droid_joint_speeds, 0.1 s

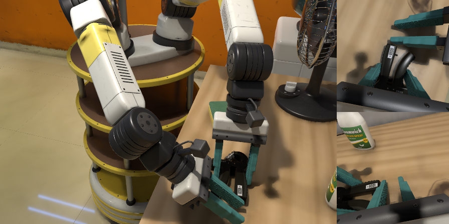R joints 19 62 13 57 37 45 -92, 880 -154 24, 47 60 -64, 79 -62 0, 30. L joints -15 62 9 52 -14 55 -13, 799 -101 21, 20 -16 -97, -61 -80 0, 60. Camera 1170 -463 551, -72 38 -58, 46 89 1

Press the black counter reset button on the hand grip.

[0.01, -0.10, 0.05, 0.22, 0.03, -0.12, -0.06, 0.73, 0.00, 0.00, 0.00, 0.00, 0.00, 0.00, 0.00, 0.54]
